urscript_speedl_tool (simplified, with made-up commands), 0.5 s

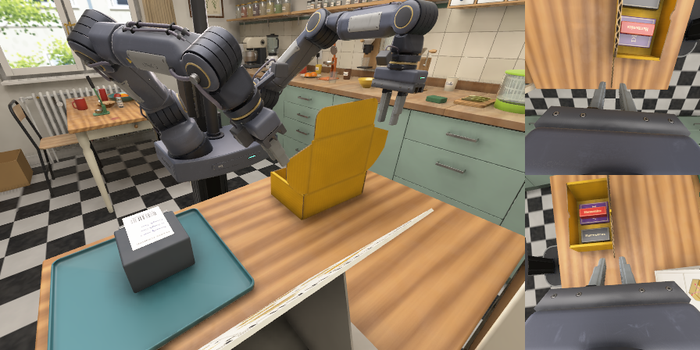R 28 219 470, 46 85 27, 51 0 -86, 24. L 324 198 645, -6 100 -3, -51 0 86, 24. Base. Camera 419, -1 49 87, 100 2 0

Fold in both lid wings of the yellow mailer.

right: speedl(in_tool([0.003, 0.001, 0.002, 0.00, 0.00, 0.00]), a=5)
right: rq_move(199)
left: speedl(in_tool([0.000, 0.000, 0.000, 0.00, 0.00, 0.00]), a=5)
left: rq_move(199)
set_base([0.000, 0.000, 0.000])
